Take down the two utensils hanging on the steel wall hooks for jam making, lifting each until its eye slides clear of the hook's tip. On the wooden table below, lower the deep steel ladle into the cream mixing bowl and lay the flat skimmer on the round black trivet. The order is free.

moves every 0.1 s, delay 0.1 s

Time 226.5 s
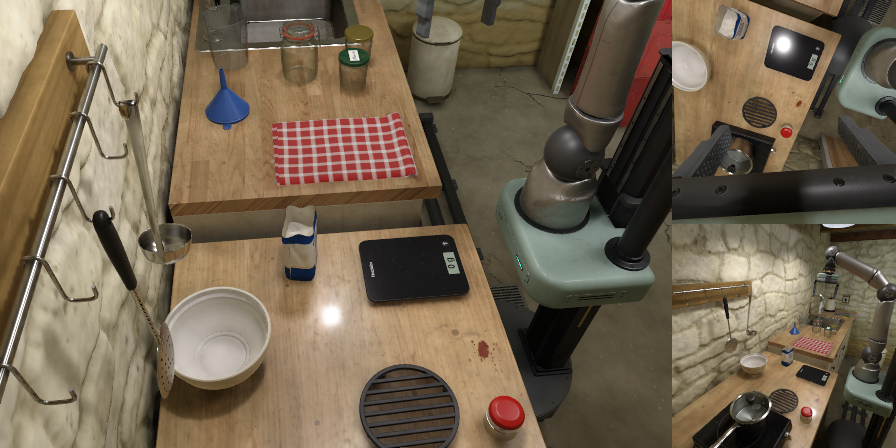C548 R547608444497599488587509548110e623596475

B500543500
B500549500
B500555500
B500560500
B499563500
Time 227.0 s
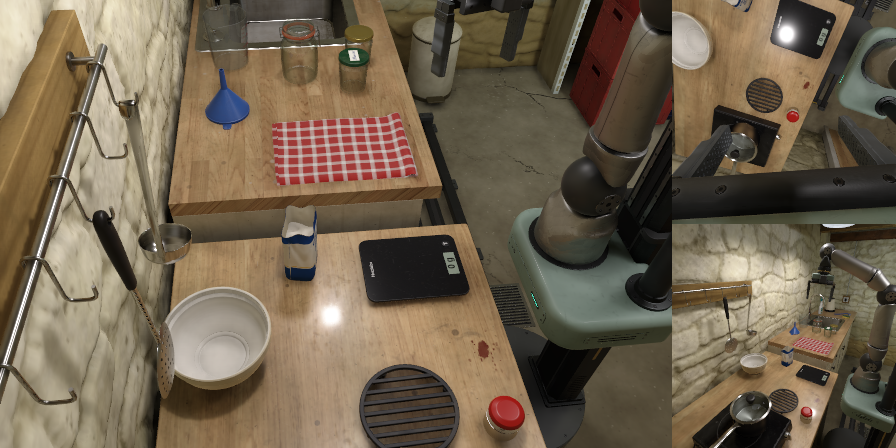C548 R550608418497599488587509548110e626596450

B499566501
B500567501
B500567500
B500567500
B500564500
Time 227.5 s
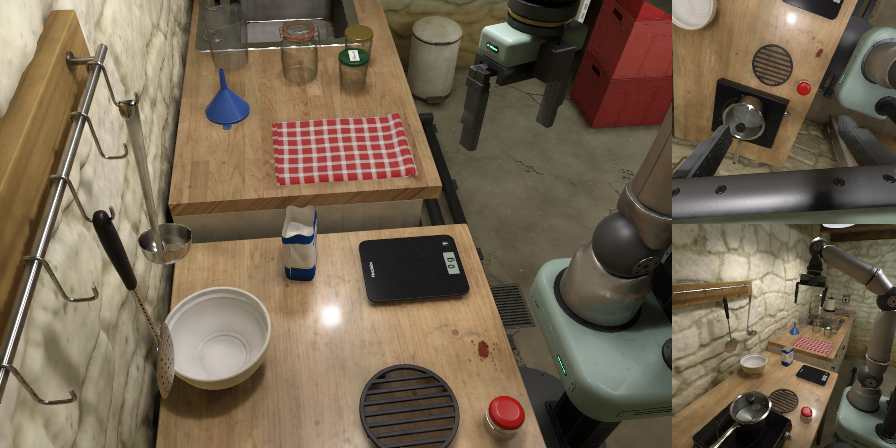C548 R554608381497599488587509548110e630596414

B500561500
B500557500
B500552500
B500546500
B500538500
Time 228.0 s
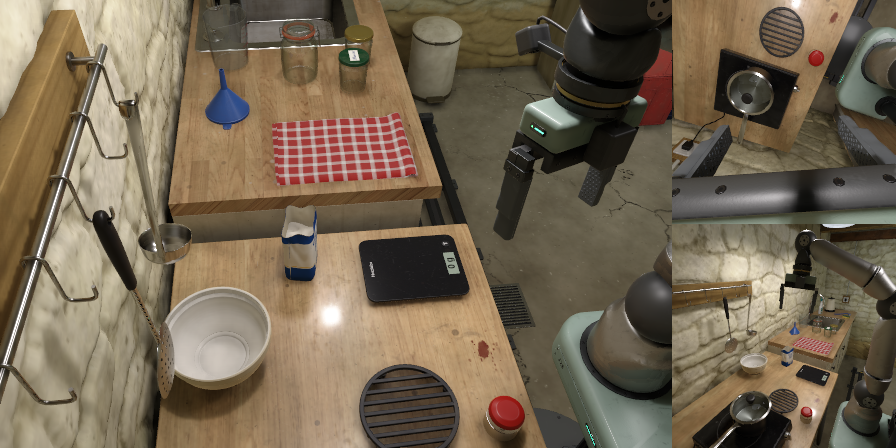C548 R557608348497599488587509548110e633596380

B500530500
B500522500
B500514500
hold
hold
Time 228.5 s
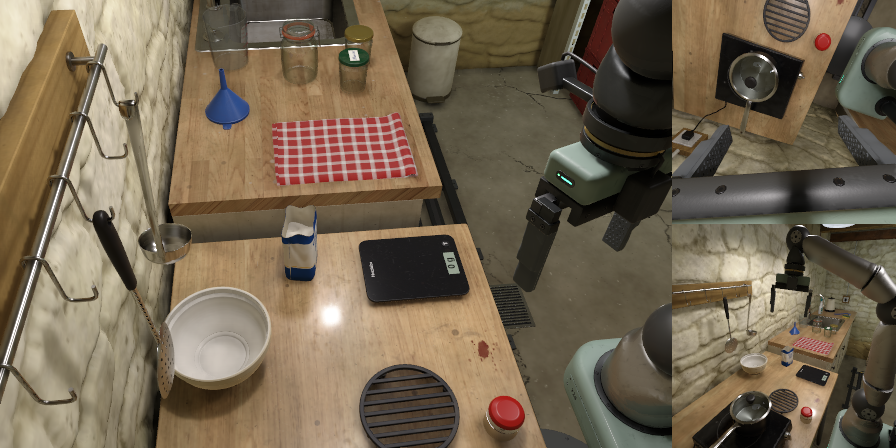C548 R559608335497599488587509548110e635596365

hold
hold
hold
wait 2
R500495500e500495500
R500488500e500488500
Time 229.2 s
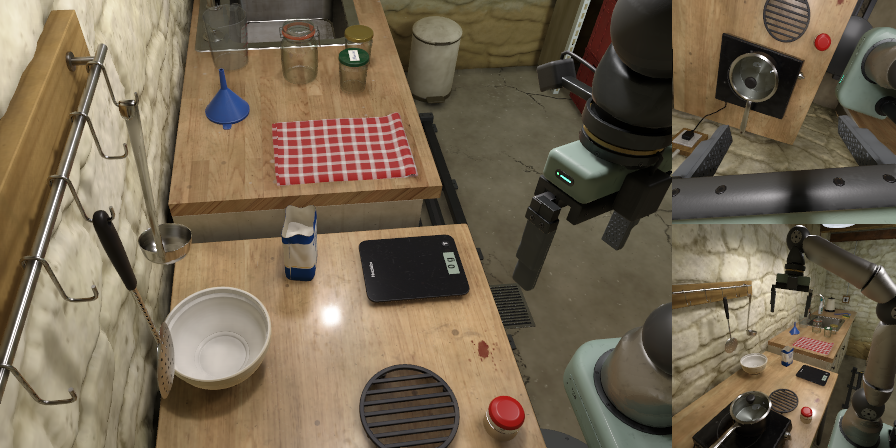C548 R559608336497599488587509548110e635596365

R500481500e499482500
R500475500e497480499
R500475500e497480499
R500480500e500480500
R500481500e501480500
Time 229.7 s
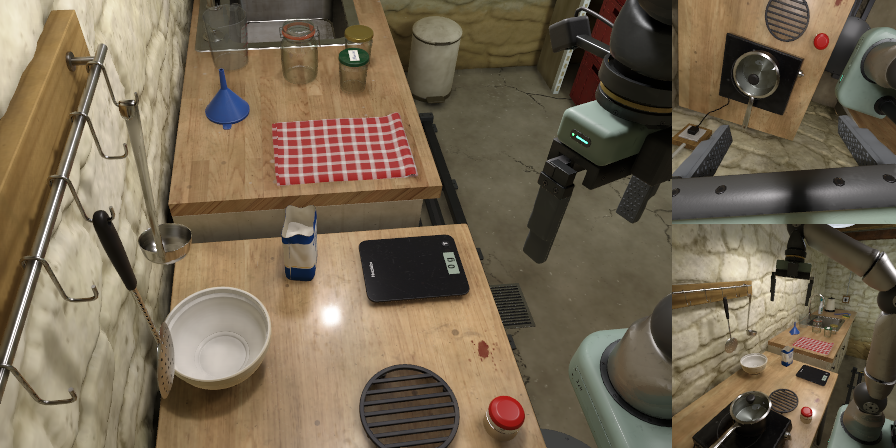C548 R559597336497599488587509548110e634587365

R500480500e501480500
R500483500e502480501
R500489500e504482501
hold
hold
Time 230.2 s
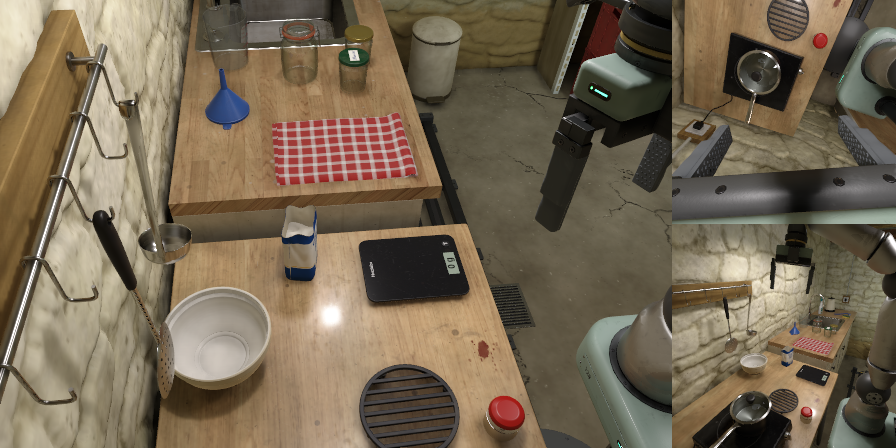C548 R559587336497599488587509548110e635576365

hold
hold
hold
R493503500500499502495
R485507499499498504481
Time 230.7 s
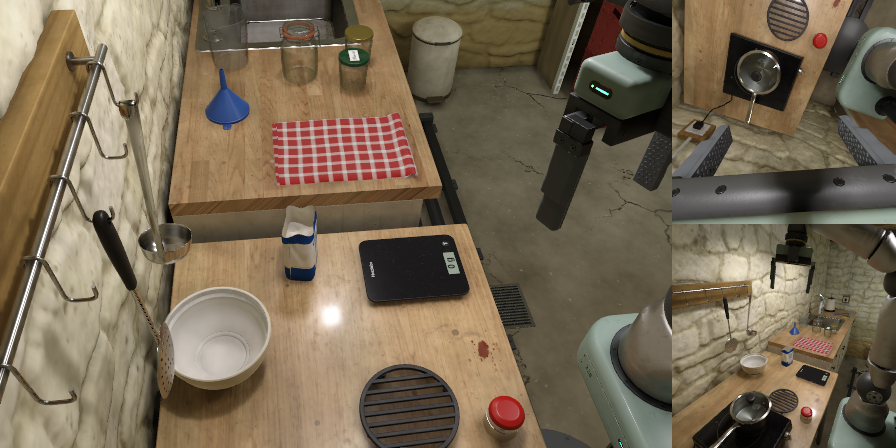C548 R558587336496599488587509549108e635575365

R473512499499497507500
R461517499499496510490
R453521499498495512500
R450522500498494513500
R449522501499494514500
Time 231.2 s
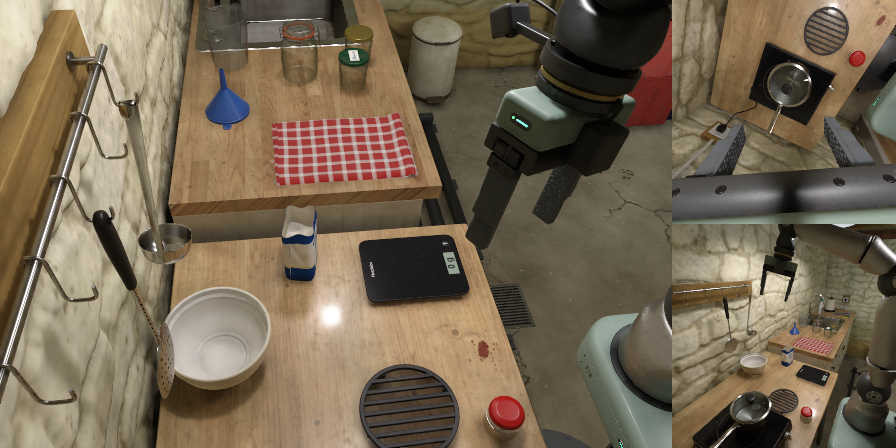C548 R539596335481597484580525555081e631575364

R448523502500494515500
R448523503501494516500
R449522504502494517500
R449522505503493517500
R449523506504493518500
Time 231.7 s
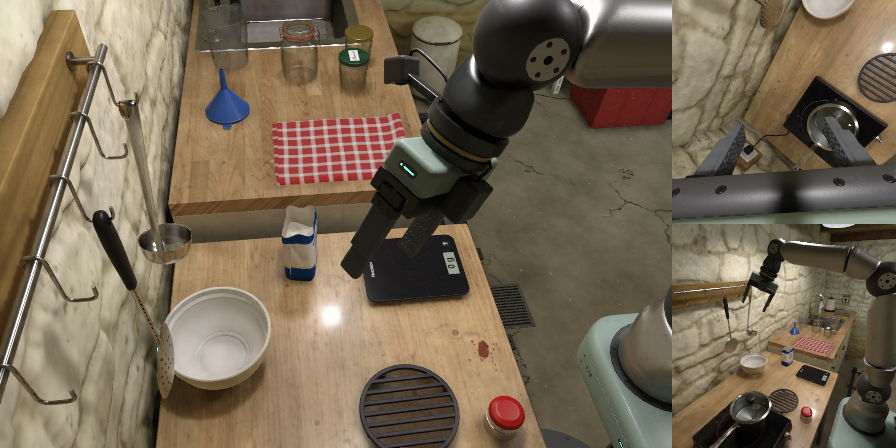C548 R510609336456588482563544564081e624576363

R449524508504493519500
R450523508505493520500
R451523509507493521500
R452523510509493522500
R454523511511493525500
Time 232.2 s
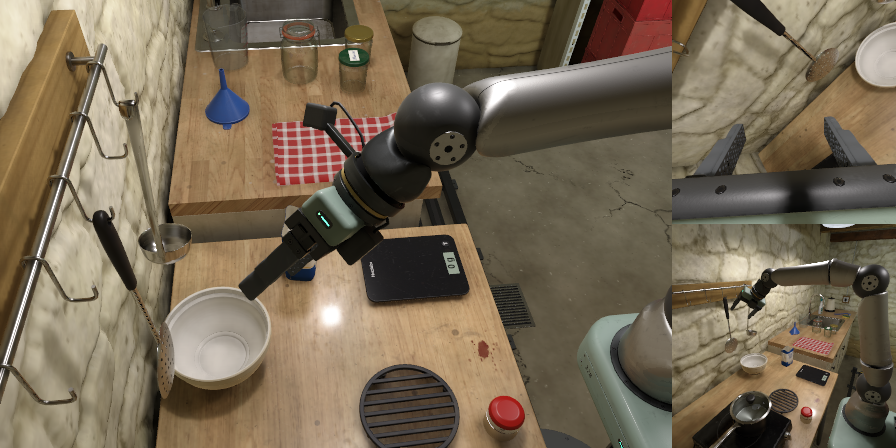C548 R482622341430569482534555577081e614578363

R456523511513494526500
R463522511515495526500
R471520510516495527500
R480517510516497527500
R487514508517498526500
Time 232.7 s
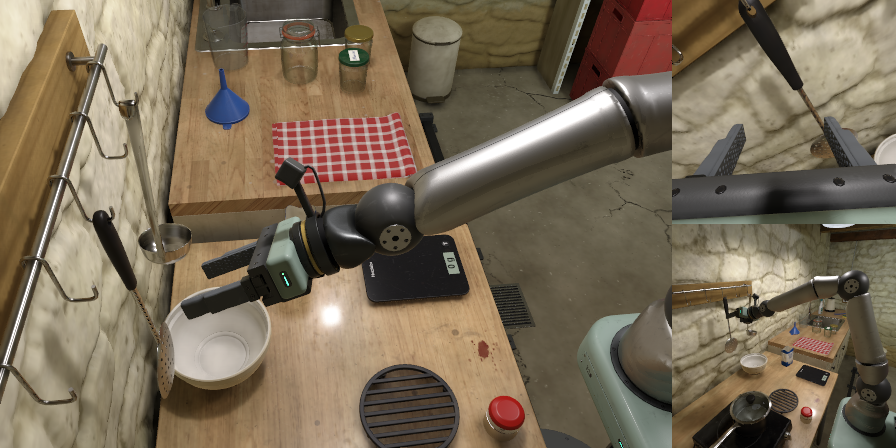C548 R462634347406532487501540592081e601582367

R496512503517498525500
R503510503517499524500
R507508503514501521500
R508506501511501517500
R507503502508501511500
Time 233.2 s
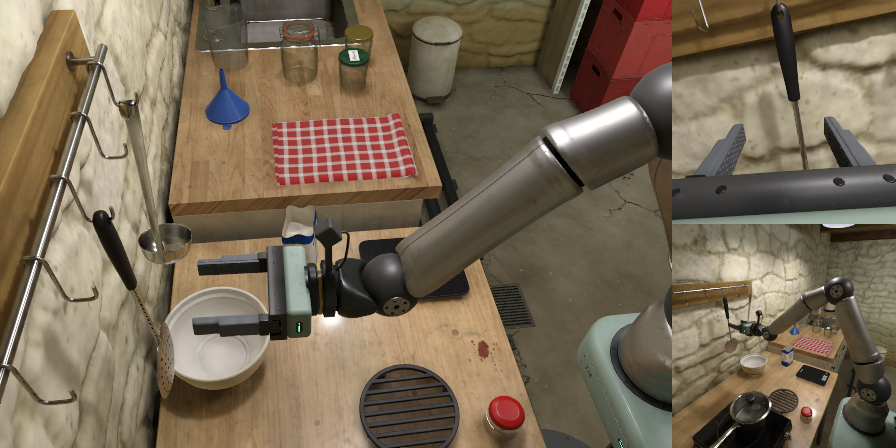C548 R462640348401493489489507599081e590588369

R505501501504501507500
R502500500502501504500
hold
hold
hold
R500500500
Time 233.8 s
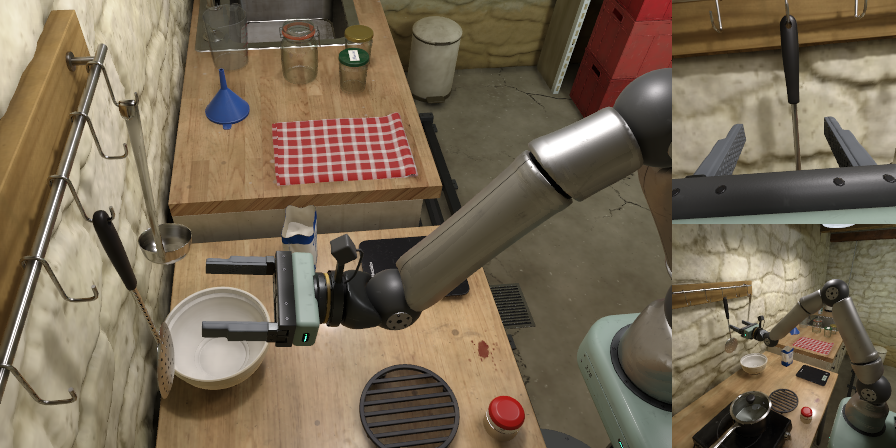C548 R464641349402484490490500599081e587590369

hold
R498500500500500500494
R493501501
R485503503500500500480
R476504504
R470504504500500501486
R469503503
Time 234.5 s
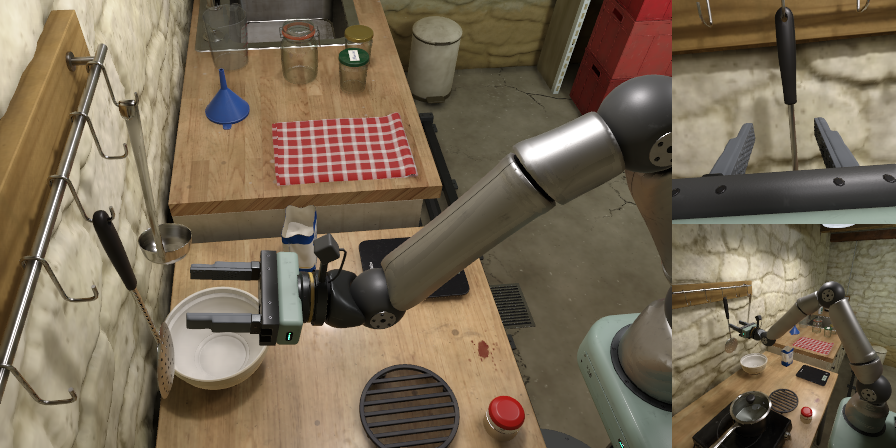C548 R457642350402484490490500599061e582593369

R473501502499499500492
R479499500
R484497499500500500496
R488498498
R493498499
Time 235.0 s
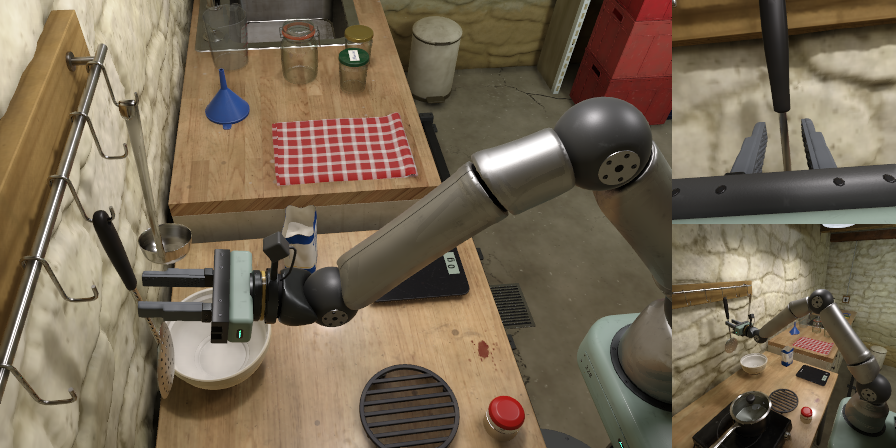C548 R443642351402483489489501599035e573600370

R497500500
hold
R500500500
R500499500500500500465
hold
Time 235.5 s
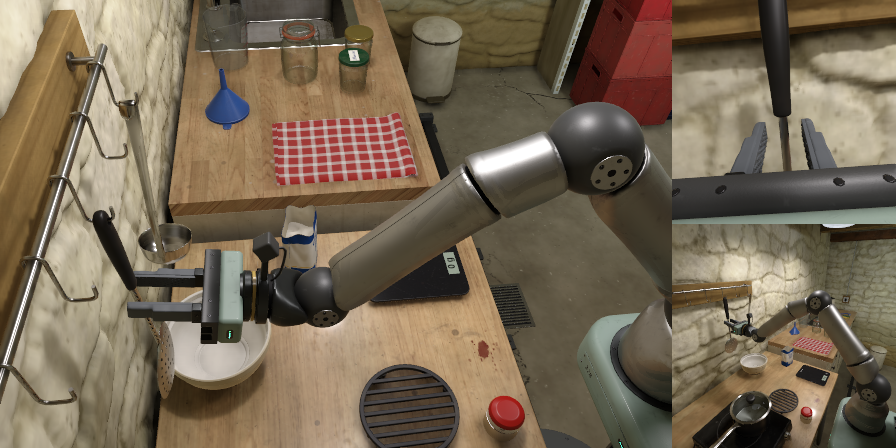C548 R441642350402483489489500599035e572601370

hold
hold
hold
hold
R504500501500500498500
R507500501501500496500
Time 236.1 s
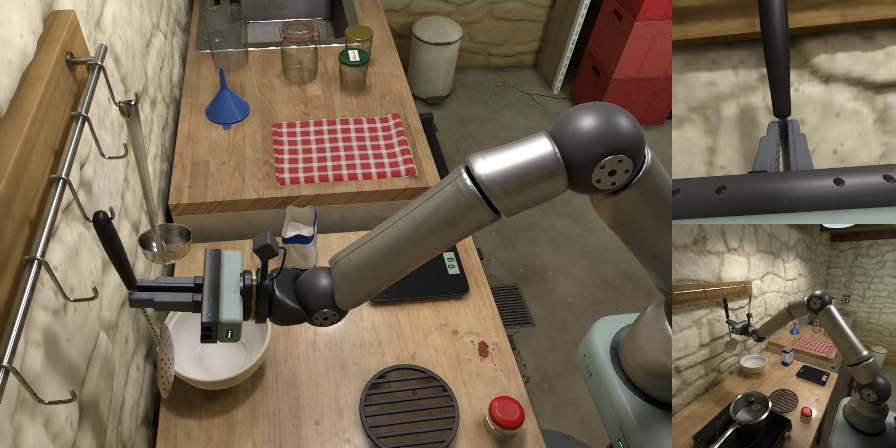C548 R441642350402484489489500599008e572601370

R510499501501500495500
R511499501501500493500
R514498501501500489500
R517497502501500486500
R518496502501500485500
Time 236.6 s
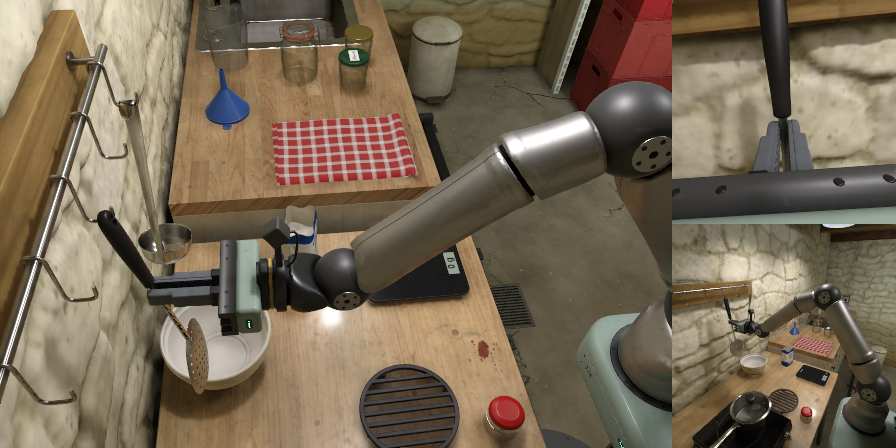C548 R448641351401500489489500599008e580594370

R518495502502500484500
R517494502502500484500
R517493502502500485500
R517492502501501485500
R517491501501501484500
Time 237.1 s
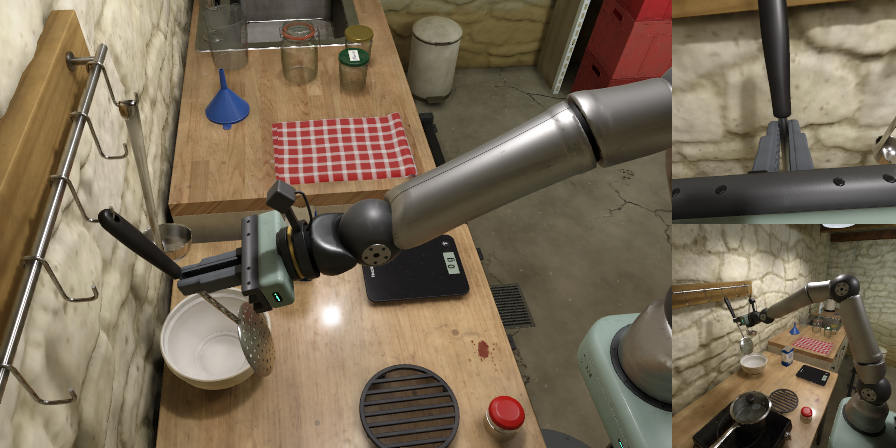C548 R458638352405530490489500599008e595585368

R516490501502500484500
R515489501502499485500
R514488501501500485500
R514487502502500485500
R513486501502500484500
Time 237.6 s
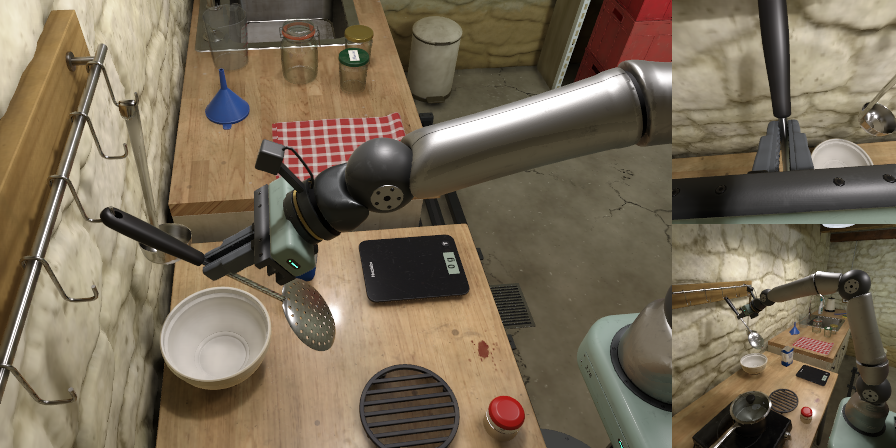C548 R466632353419557491490501599008e603582365

R512485502501500484500
R511485501501500485500
R510485501502500485500
R509484500502500484500
R508484501502500484500
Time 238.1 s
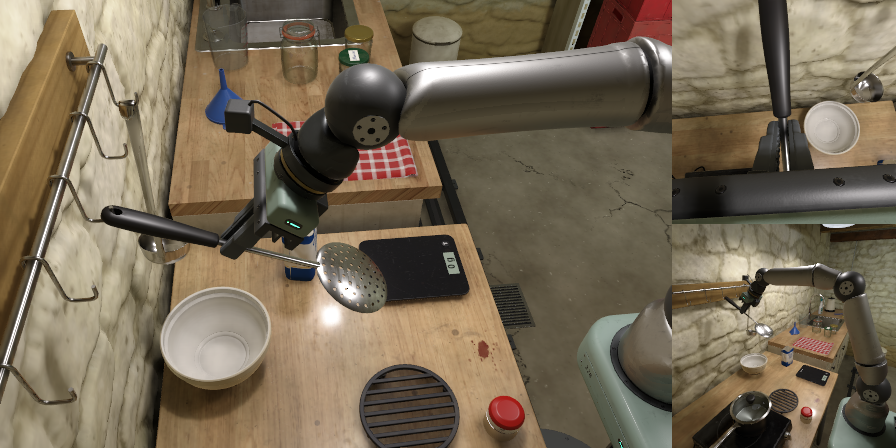C548 R473623354440579493490500599008e599583365

R507484501501500485500
R506484501501500487500
R504482500501500492500
R502480500
R501482500
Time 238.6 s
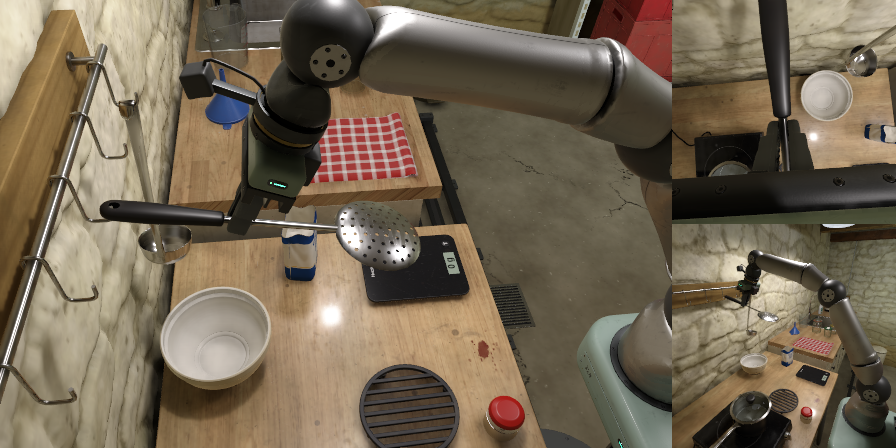C548 R476614354459591495490500599008e586590363

R500486500
R500493500
hold
hold
hold
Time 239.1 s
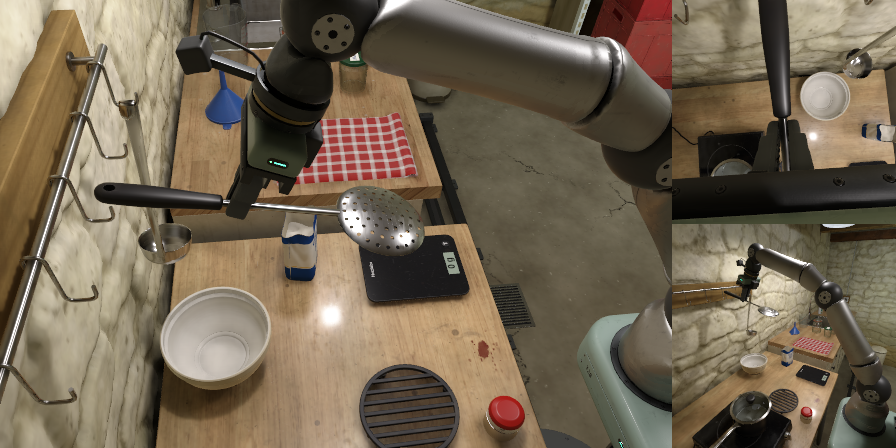C548 R476609354458591495490500599008e583592363

R506499501
R514498502500500499500
R526497503500501498500
R534502504500502497500
R535516508500505496500
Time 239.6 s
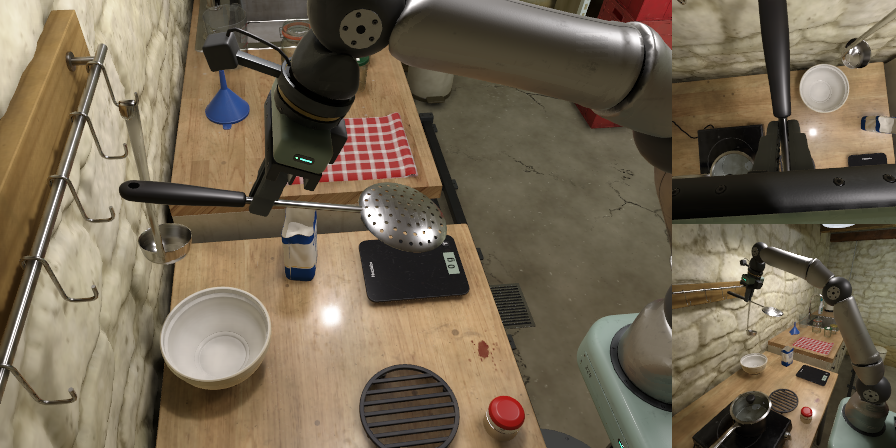C548 R484608355460591496491501600008e590588364

R529532510500508496500
R520543511499510497500
R516545510499511497500
R515546511499511497500
R515547510499511497500
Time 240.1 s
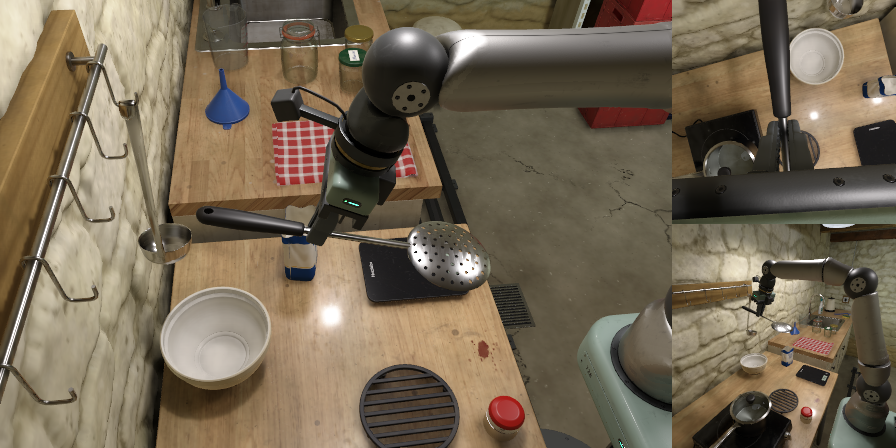C548 R497629361465594501508502600008e607580365

R515546510500511497500
R514545510500511497500
R515546510499511497500
R516546511499511497500
R515546510499510497500
